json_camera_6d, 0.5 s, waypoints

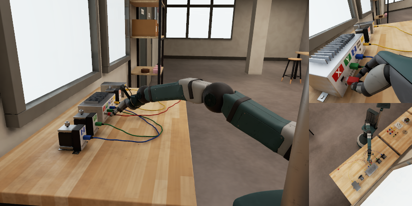R -200 51 1177, -78 59 19, 8 -20 98, 4, tips 16 33 125, 16 60 126, 7 45 63. Base. Camera 439, 1 -96 -29
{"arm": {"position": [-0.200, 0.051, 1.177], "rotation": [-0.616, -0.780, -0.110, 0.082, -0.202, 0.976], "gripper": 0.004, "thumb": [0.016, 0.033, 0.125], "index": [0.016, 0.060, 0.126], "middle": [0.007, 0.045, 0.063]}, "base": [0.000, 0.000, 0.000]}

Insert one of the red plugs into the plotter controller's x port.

{"arm": {"position": [-0.208, 0.051, 1.177], "rotation": [-0.546, -0.831, -0.105, 0.103, -0.191, 0.976], "gripper": 0.000, "thumb": [0.017, 0.047, 0.120], "index": [0.018, 0.044, 0.120], "middle": [0.007, 0.045, 0.063]}, "base": [0.000, 0.000, 0.000]}
